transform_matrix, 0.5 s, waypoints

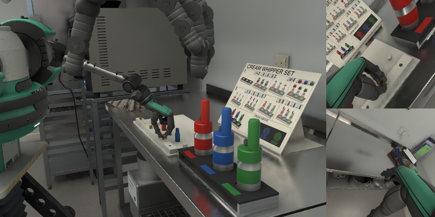R 339 -403 397, -1 0 -100, 98 -19 -1, 96, tips 15 -12 123, 21 106 124, 4 106 125, -13 107 122, -28 104 102. L 400 412 45, 0 0 -100, -100 5 0, 3, tips 15 -37 124, 24 -55 125, 6 -56 125, -10 -41 63, -21 -39 57. Base. Camera 351 -692 426, 5 97 -25, 100 -6 -3
right matrix: 0.190 0.982 -0.008 0.339 0.982 -0.190 -0.003 -0.403 -0.004 -0.007 -1.000 0.397; gripper: 0.096; thumb: 0.015 -0.012 0.123; index: 0.021 0.106 0.124; middle: 0.004 0.106 0.125; ring: -0.013 0.107 0.122; little: -0.028 0.104 0.102
left matrix: -0.052 -0.999 -0.002 0.400 -0.999 0.052 -0.001 0.412 0.001 0.002 -1.000 0.045; gripper: 0.003; thumb: 0.015 -0.037 0.124; index: 0.024 -0.055 0.125; middle: 0.006 -0.056 0.125; ring: -0.010 -0.041 0.063; little: -0.021 -0.039 0.057
base: 0.000 0.000 0.000

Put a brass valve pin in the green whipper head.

right matrix: 0.190 0.982 -0.007 0.339 0.982 -0.190 -0.003 -0.403 -0.004 -0.007 -1.000 0.398
left matrix: -0.052 -0.999 0.000 0.404 -0.999 0.052 0.000 0.405 0.000 0.000 -1.000 0.156; gripper: 0.000; thumb: 0.016 -0.049 0.120; index: 0.022 -0.048 0.123; middle: 0.006 -0.049 0.123; ring: -0.010 -0.041 0.058; little: -0.021 -0.040 0.053
